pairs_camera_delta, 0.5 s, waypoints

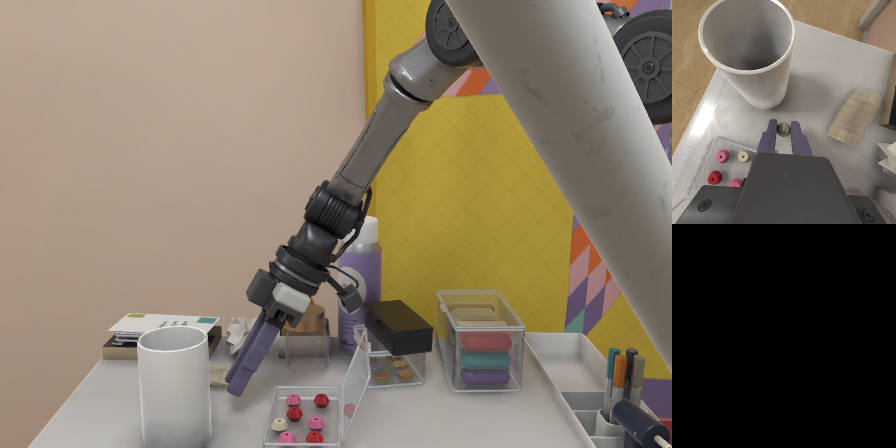R -121 190 865, -49 87 8, -23 -22 95, 18. Camera 425, 0 -98 -22

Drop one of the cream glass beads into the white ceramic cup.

position x=-14 y=-92 z=-44 rotation rx=-4.2 ry=+0.3 rz=+19.2 grip=-18
